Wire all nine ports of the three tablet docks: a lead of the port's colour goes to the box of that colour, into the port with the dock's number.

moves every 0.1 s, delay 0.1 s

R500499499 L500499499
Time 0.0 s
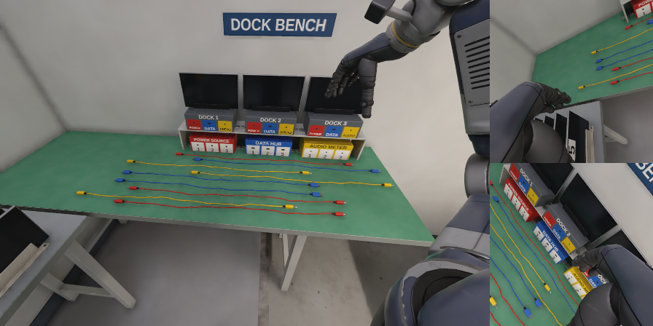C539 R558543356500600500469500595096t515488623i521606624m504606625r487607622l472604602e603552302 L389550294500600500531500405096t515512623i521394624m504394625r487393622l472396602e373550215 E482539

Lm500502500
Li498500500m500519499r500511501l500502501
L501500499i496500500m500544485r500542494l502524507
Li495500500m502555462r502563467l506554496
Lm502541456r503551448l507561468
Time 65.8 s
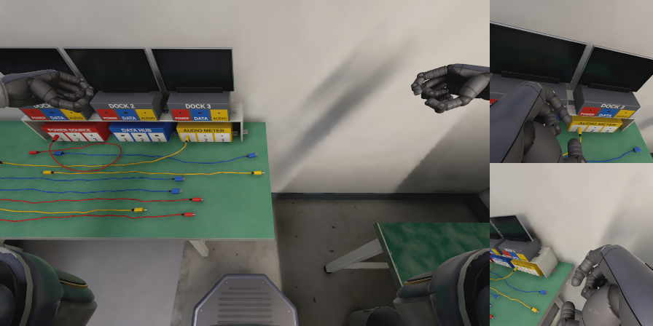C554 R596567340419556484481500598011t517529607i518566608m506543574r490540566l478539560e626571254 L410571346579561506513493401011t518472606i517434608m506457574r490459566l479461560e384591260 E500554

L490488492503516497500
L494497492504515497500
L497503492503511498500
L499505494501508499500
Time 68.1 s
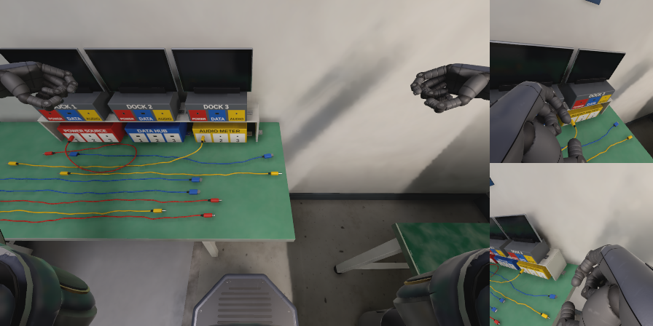C554 R596567340419556484481500598011t517529607i518566608m506543574r490540566l478539560e628571254 L404566341581556484481500402011t518472606i517434608m506457574r490459566l479461560e385585267 E500554

B502559500
B503564500
L498500499 B503567500
B503568500
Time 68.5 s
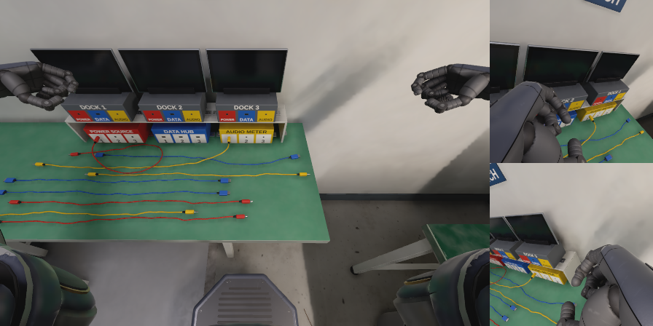C554 R596568340419556484481500598011t517529607i518566608m506543574r490540566l478539560e629571254 L405566341581556484481500402011t518472606i517434608m506457574r490459566l479461560e386585267 E500554

B503568500
B503567499
B503565499
B502562500
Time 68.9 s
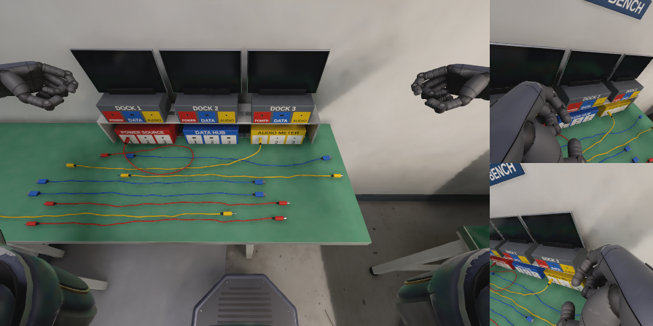C554 R596567340419556484481500598011t517529607i518566608m506543574r490540566l478539560e626571254 L405566341581556484481500402011t518472606i517434608m506457574r490459566l479461560e384585267 E500554

B502558500
B502553500
B502547500
B502539500
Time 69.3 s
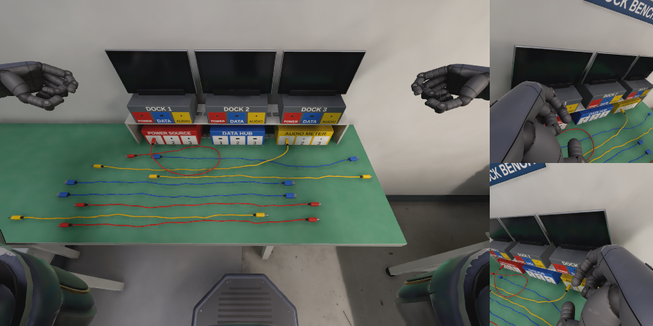C554 R596567340419556484481500598011t517529607i518566608m506543574r490540566l478539560e629571254 L405567341582556484481500402011t518472606i517434608m506457574r490459566l479461560e387585267 E500554

B501531500
B501523500
B501515500
hold
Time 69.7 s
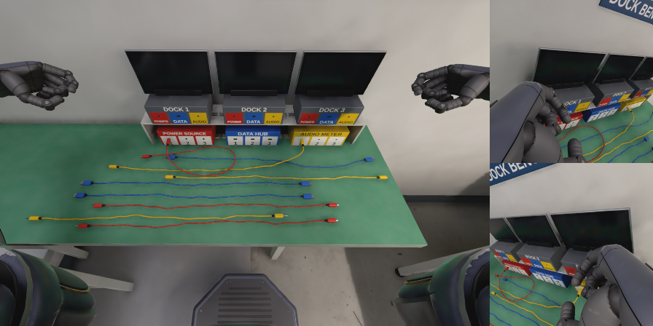C554 R597567340419556484481500598011t517529607i518566608m506543574r490540566l478539560e627571254 L405566341581556484481500402011t518472606i517434608m506457574r490459566l479461560e385585267 E500554

hold
hold
hold
hold
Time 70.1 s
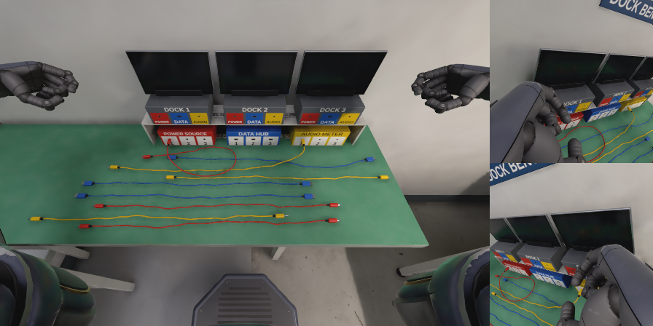C554 R596568340419556484481500598011t517529607i518566608m506543574r490540566l478539560e625571254 L405566341581556484481500402011t518472606i517434608m506457574r490459566l479461560e383585267 E500554

hold
hold
hold
hold
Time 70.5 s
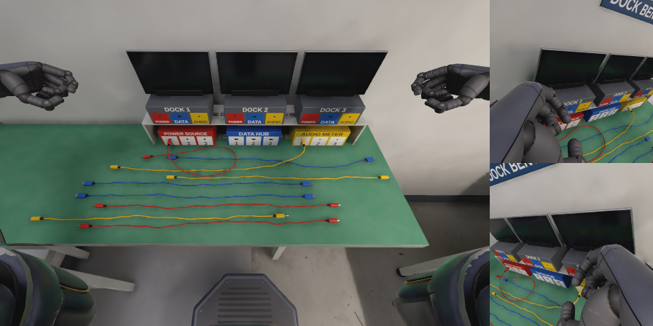C554 R596567340419556484481500598011t517529607i518566608m506543574r490540566l478539560e626571254 L405566341581556484481500402011t518472606i517434608m506457574r490459566l479461560e383585267 E500554

hold
R499498497500500499500
R497496494501501496500
R495494489502502491500
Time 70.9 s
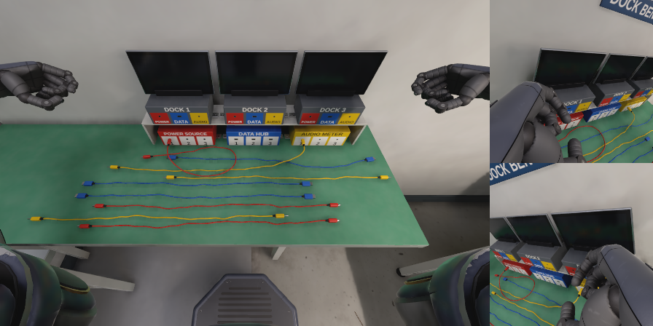C554 R596567339419557484481500598011t517529607i518566608m506543574r490540566l478539560e626571253 L405566341581556484481500402011t518472606i517434608m506457574r490459566l479461560e383585267 E500554

R493493484502503488500
R490493480502504486500
R488495479502504484500e503486474
R488498480502503485500e503483475
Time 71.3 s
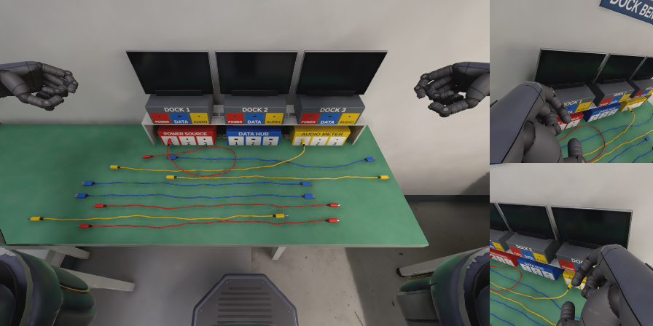C554 R593565333431572490486500599011t517529607i518566608m506543574r490540566l478539560e627568246 L405566341581556484481500402011t518472606i517434608m506457574r490459566l479461560e383585267 E500554

R489500482502503487500
R491501485501502490500
R495500491501501494500
R498500496
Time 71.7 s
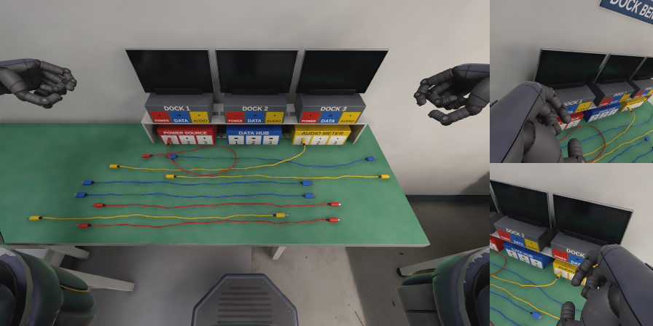C554 R589565326445583494490500600011t517529607i518566608m506543574r490540566l478539560e628561236 L405565341581556484481500402011t518472606i517434608m506457574r490459566l479461560e383584268 E500554

hold
hold
R498502499500496500500
R496505500500492500500
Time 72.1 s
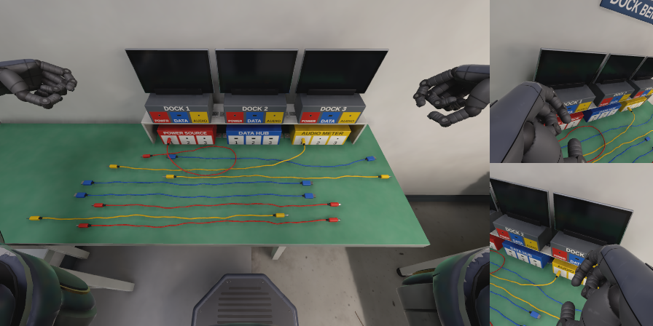C554 R589565326446584494490500599011t517529607i518566608m506543574r490540566l478539560e628561235 L405565341581556484481500402011t518472606i517434608m506457574r490459566l479461560e383584268 E500554

R494507501500487500500
R492509502501484500500
R490510503501482500500
R490510502500482500500e499502523
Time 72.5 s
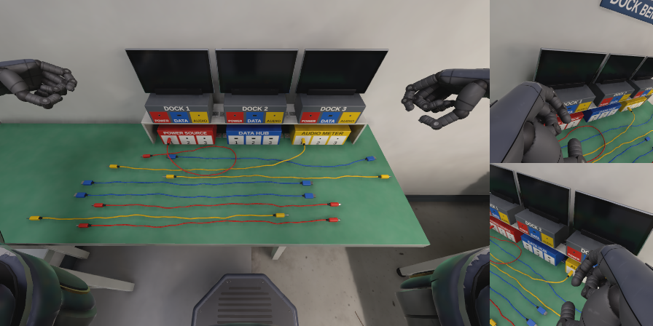C554 R586569327448584484470499595011t517529607i518566608m506543574r490540566l478539560e628564242 L405565341581556484481500402011t518472606i517434608m506457574r490459566l479461560e383584268 E500554

R490510502500481500500
R490510502501481500500
R489511502501481500500
R490511502501482500500
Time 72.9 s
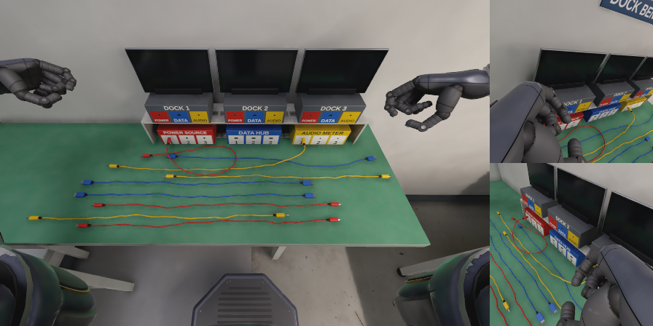C554 R582573328455584470444499583011t517529607i518566608m506543574r490540566l478539560e627565252 L405565341581556484481500402011t518472606i517434608m506457574r490459566l479461560e383584268 E500554

R490510502500482500500e494500525
R489510501500481500500e493499525
R489511501501481500500e492500525
R489511502501482500500
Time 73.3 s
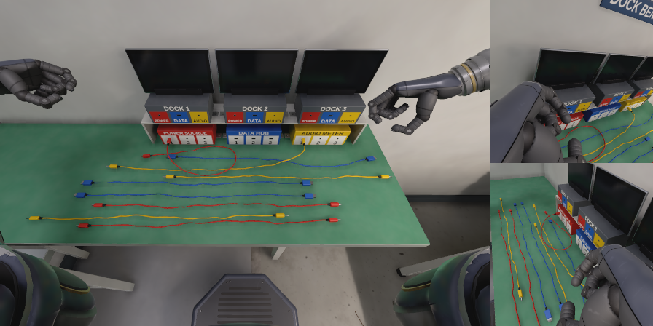C554 R577578328465584459423498563011t517529607i518566608m506543574r490540566l478539560e624566263 L405565341581556484481500402011t518472606i517434608m506457574r490459566l479461560e383584267 E500554

R490510502500482500500
R490510501500481500500
R489511501501481500500e490491524
R489511501501481500500e490488522
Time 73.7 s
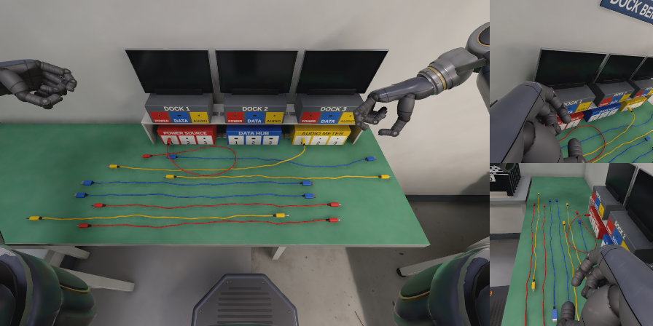C554 R573583329477584451408497539011t517529607i518566608m506543574r490540566l478539560e620567274 L405565341581556484481500402011t518472606i517434608m506457574r490459566l479461560e383584267 E500554

R489510501501482500500e489489521
R489510501501482500500e488488521
R490510501501481499500e486488522
R489510501501481500500e484492523
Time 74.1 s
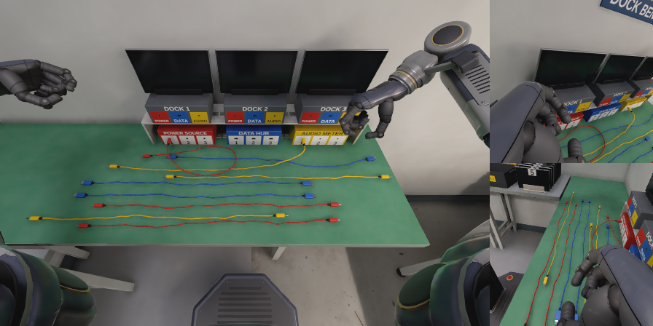C554 R569588330492585448401497511011t517529607i518566608m506543574r490540566l478539560e616562282 L405565341581556484481500402011t518472606i517434608m506457574r490459566l479461560e383584267 E500554

R489510501500482500500e484486521
R489510500500482500500e483477520 Le500499500
R489510500501482500500e482474518
R490510500501481500500e478474519
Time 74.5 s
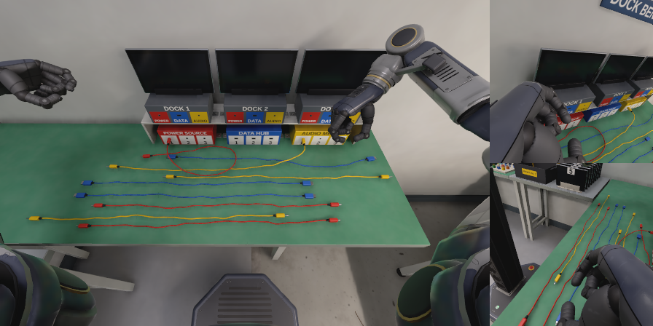C554 R565593331507585448402497483011t517529607i518566608m506543574r490540566l478539560e609555291 L405565341581556484481500402011t518472606i517434608m506457574r490459566l479461560e383584267 E500554

R490510500501481500500e475476520
R489511501501482500500e473479519
R489511500501482500500e471482519
R490510500501481500500e470485517
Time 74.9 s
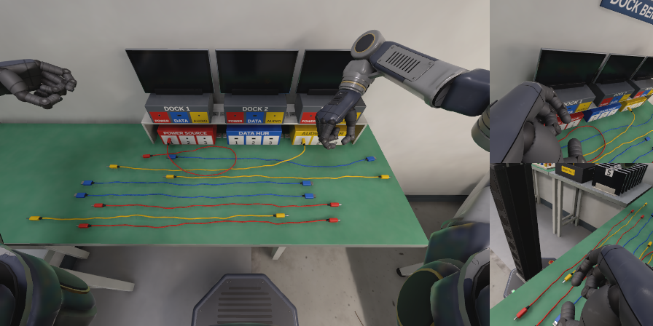C554 R560598332521586453410498456011t517529607i518566608m506543574r490540566l478539560e599545299 L405565341581556484481500402011t518472606i517434608m506457574r490459566l479461560e383584267 E500554

R490510500501481500500e469487516
R490510499501481500500e471491514
R490511499501481500500e472495513
R490511499500482500500e473499512
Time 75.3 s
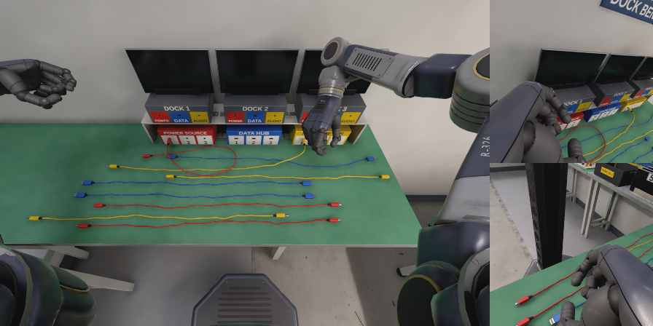C554 R556602332534586462427499432011t517529607i518566608m506543574r490540566l478539560e587538306 L405565341581556484481500402011t518472606i517434608m506457574r490459566l479461560e383584267 E500554

R491510500500482500500e475500510
R491511500501481501500e478503509
R490511499501481501500e480503507
R491512498501481500500
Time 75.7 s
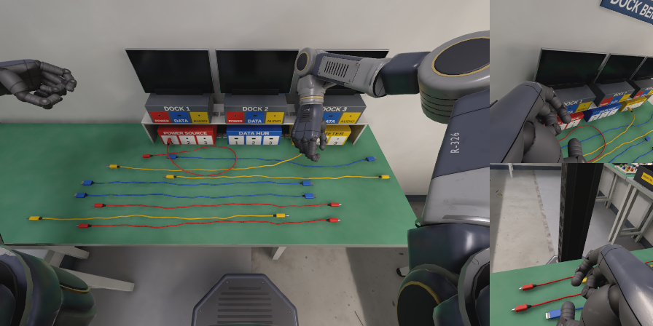C554 R552607333542587473449499414011t517529607i518566608m506543574r490540566l478539560e576537310 L405565341581556484481500402011t518472606i517434608m506457574r490459566l479461560e383584267 E500554

R491515499501482500500
R491522500500482500500
R492533500500482500500e479518508
R493543500501482500500e478522508
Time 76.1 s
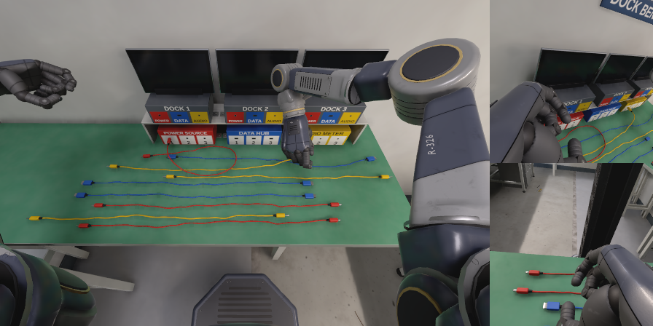C554 R548616334548586486475499403011t517529607i518566608m506543574r490540566l478539560e569541313 L405565341581556484481500402011t518472606i517434608m506457574r490459566l479461560e383584267 E500554

R494546500501484500500e479527507
R496545500501487500500e482526504
R497535500501491501500
R498524500501494501500
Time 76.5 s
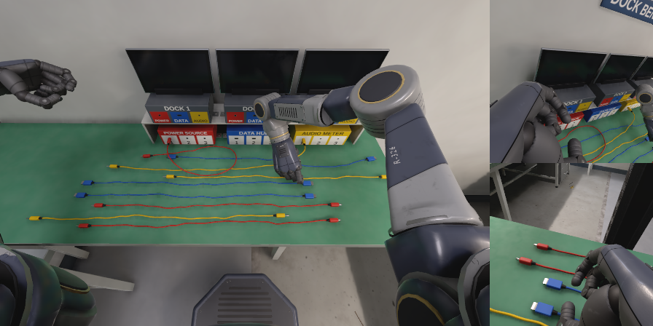C554 R546636335550586498497500400011t517529607i518566608m506543574r490540566l478539560e560552315 L405565341581556484481500402011t518472606i517434608m506457574r490459566l479461560e383584267 E500554

R500512499
R501503499500499500500
hold
hold
